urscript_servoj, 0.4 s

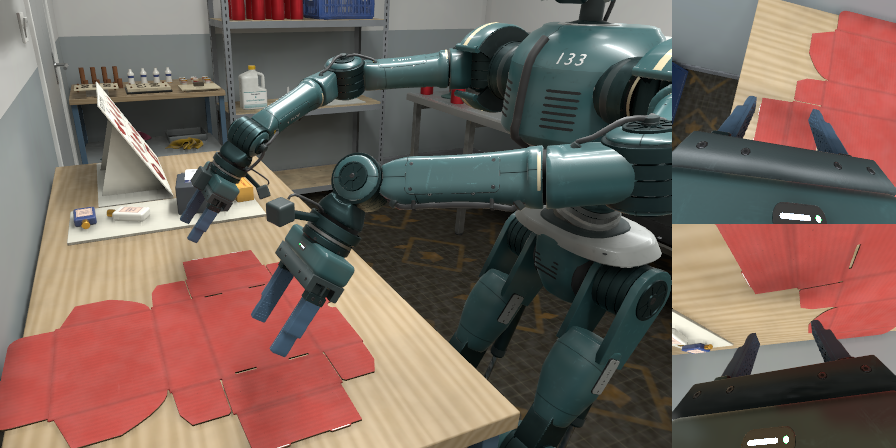R joints 85 31 -103 62 -114 48 -137, 704 -253 104, 58 -6 -81, -1 100 -8, 73. L joints 87 32 -97 76 -122 59 -125, 673 192 144, 59 5 -80, 1 -100 -5, 74. Torso joints 423. Base. Camera 816 717 517, -36 -84 -40, -92 40 1
servoj([1.4900, 0.5450, -1.8008, 1.0855, -1.9957, 0.8331, -2.3950]) # right
rq_move(87) # right
servoj([1.5115, 0.5524, -1.6924, 1.3212, -2.1331, 1.0296, -2.1842]) # left
rq_move(85) # left
set_torso([0.423])
set_base([0.000, 0.000, 0.0000])

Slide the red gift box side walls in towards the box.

servoj([1.3976, 0.4315, -1.7913, 0.8532, -1.9607, 0.7325, -2.4892]) # right
rq_move(221) # right
servoj([1.3774, 0.3513, -1.6936, 0.8854, -2.0933, 0.8242, -2.3504]) # left
rq_move(214) # left
set_base([0.000, 0.000, -0.0001])
